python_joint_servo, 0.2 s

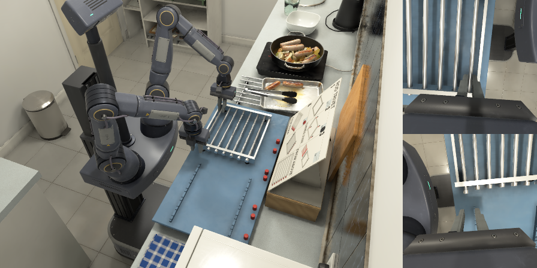R joints -40 21 -5 110 -11 58 -48, 351 -23 147, 0 11 -99, 100 -1 0, 24. L joints 27 7 12 117 -11 55 -99, 347 284 98, 0 -21 -98, -100 1 0, 9. Torso joints 541. Base. Camera 744 -814 1164, -29 62 -73, 92 38 -5
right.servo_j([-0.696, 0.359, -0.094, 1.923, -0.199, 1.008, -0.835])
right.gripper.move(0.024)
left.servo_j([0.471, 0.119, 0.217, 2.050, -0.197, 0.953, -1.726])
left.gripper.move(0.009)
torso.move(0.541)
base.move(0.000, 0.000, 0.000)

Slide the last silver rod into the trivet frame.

right.servo_j([-0.650, 0.462, -0.102, 1.809, -0.206, 1.021, -0.882])
right.gripper.move(0.000)
left.servo_j([0.485, 0.119, 0.205, 2.037, -0.201, 0.960, -1.753])
left.gripper.move(0.022)
